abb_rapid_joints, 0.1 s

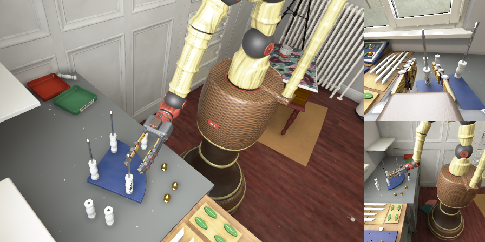R joints 12 8 68 90 -31 -59 11, 671 -3 928, 90 27 -33, 27 -96 -6, 46. Torso joints 249. Base. Camera 994 368 1628, -59 -41 -70, -67 73 14
MoveAbsJ [11.5,8.0,68.5,90.1,-31.3,-59.2,10.7], vmax, fine, tool0;
g_MoveTo 46.2;
Set_torso [249.3];
Set_base [0.0,0.0,0.0];

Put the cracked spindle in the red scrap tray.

MoveAbsJ [7.5,6.0,68.6,92.3,-20.9,-53.8,7.6], vmax, fine, tool0;
Set_base [0.0,-0.1,0.0];
